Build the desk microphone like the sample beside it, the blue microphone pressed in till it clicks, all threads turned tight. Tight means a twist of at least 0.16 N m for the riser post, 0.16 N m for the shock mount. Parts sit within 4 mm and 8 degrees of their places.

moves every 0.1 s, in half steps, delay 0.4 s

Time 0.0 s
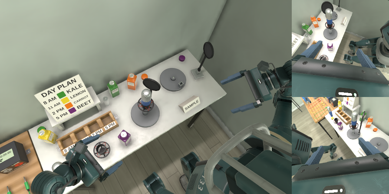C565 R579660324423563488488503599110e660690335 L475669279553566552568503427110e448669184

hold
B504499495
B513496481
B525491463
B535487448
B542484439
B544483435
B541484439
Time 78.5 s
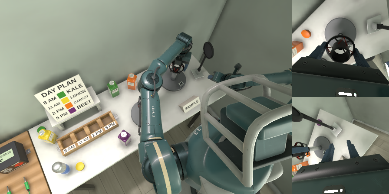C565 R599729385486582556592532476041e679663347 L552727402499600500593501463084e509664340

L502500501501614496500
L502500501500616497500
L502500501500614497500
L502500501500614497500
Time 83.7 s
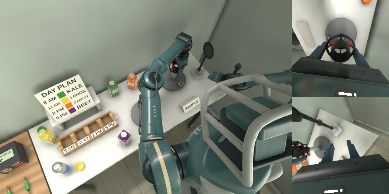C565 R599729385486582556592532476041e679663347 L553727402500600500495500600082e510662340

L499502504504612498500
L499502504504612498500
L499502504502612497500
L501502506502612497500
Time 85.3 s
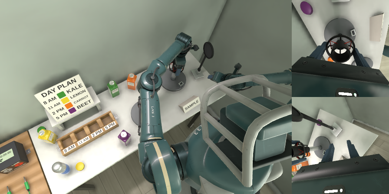C565 R599729385486582556592532476041e679663347 L552727402500600500495500400082e509665340

L503502500502612497500
L502502501502612497500
L502502501500612497500
L503500500500604497500
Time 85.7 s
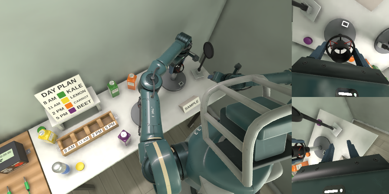C565 R599729385486582556592532476041e679663347 L552727402499600499423499437082e509666340

L500500500500566497500
L500500500500524497500
L500500500500504497500
hold
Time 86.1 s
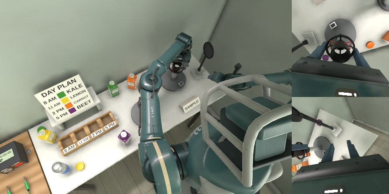C565 R599729385486582556592532476041e679663347 L552727402499600500403499525082e510667340

L500500500500492497509
L500500500498456499500
L500500500500418500500
L501500498499400502500
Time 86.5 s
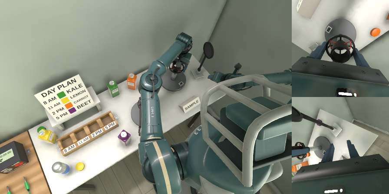C565 R599729385486582556592532476041e679663347 L552727402499600500410499543082e509667340

L500500500499396502500
L500500500499396502500
L500500500500396500500
L500500500500396500500
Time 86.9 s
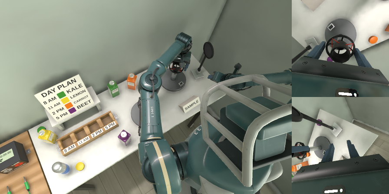C565 R599729385486582556592532476041e679663347 L552727402500600500401500513091e509666340

L500500500499394502500
L500500500499396502500
L500500500499396502500
L500500500499394502500
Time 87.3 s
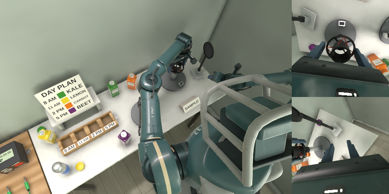C565 R599729385486582556592532476041e679663347 L552727402500600500420500440091e509666340

L500500500499394502500
L500500500499396502500e503492500
L500500500499396502500
L502500501500396503500
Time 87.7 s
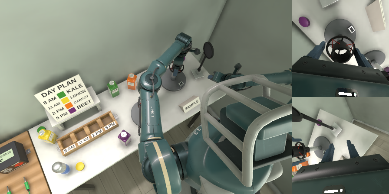C565 R599729385486582556592532476041e679663347 L552727402500600500495500400091e509666340

L500500500499394502500
L500498500500396500500
L499500502499396502500
L500500500499396502500
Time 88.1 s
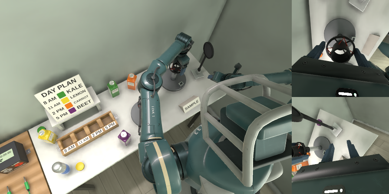C565 R599729385486582556592532476041e679663347 L552727402500600500567500426091e509665340

L501500498499396502500
L498500499499394502500
L500500500499394502500
L502500501499396502500
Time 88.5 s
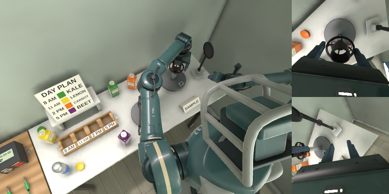C565 R599729385486582556592532476041e679663347 L552727402500600500600500494091e509664340

L502500501499396502500
L500500500499396502500
L500500500499396502497
L500500500499396502500
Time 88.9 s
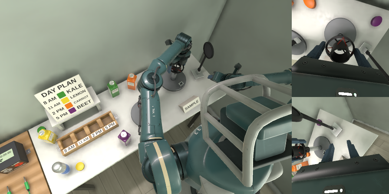C565 R599729385486582556592532476041e679663347 L552727402500600500581500559091e509663340

L500498500499396502497
L500498500499396502500
L499500502499410502497
L500500500500484500500
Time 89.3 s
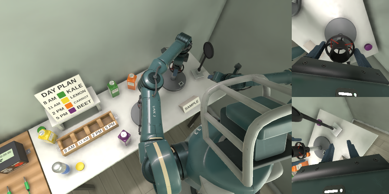C565 R599729385486582556592532476041e679663347 L552727402500600500517500599088e510663340

L499500502501566498497
L499500502501604498500
L499500502501612498500
L499500502501614498500
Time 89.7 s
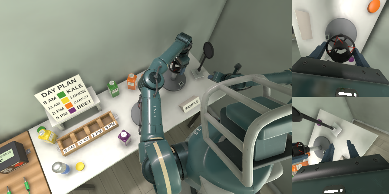C565 R599729385486582556592532476041e679663347 L553727402500600500446500584084e510662340

L498502503503614500500
L498502503504612498500
L499502504502612497500
L499502504502614497500
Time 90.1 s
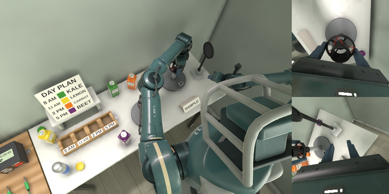C565 R599729385486582556592532476041e679663347 L553727402500600499516501599083e510663340

L499502504504614498500
L501502506502614497500
L501502506502614497500
L501500506504614495500
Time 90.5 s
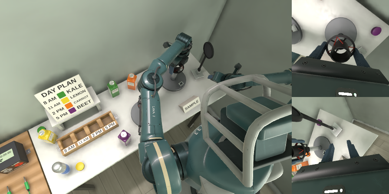C565 R599729385486582556592532476041e679663347 L552727402500600499584501555084e510664340

L502500504504614495500
L502500504501614496500
L502500504501614496500
L503500502501614496500
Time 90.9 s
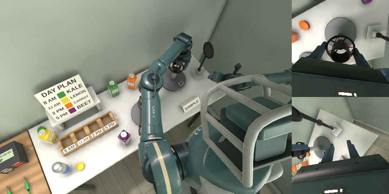C565 R599729385486582556592532476041e679663347 L552727402499600499597501475084e509665340

L502500501501614496500e499498502
L502500501501614496500
L502500501501614498500
L502500501501614498500
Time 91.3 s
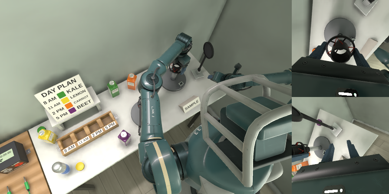C565 R599729385486582556592532476041e679663347 L552727402499600500555500417083e509665340

L502500501501614498500
L502500501501614496500
L502500501501612496500
L500500503502612497500
